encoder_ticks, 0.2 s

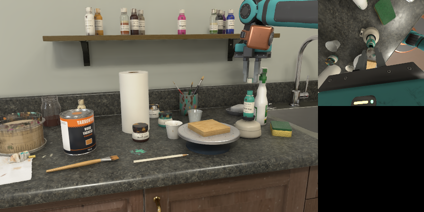R joints -4 -8 91 0 97 -115, 565 36 209, 0 0 -100, -87 -49 0, 23. Camera -156 655 337, 91 -34 -24, -36 -93 -2
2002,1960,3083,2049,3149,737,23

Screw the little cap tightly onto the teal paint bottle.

2003,1956,3114,2049,3123,684,0
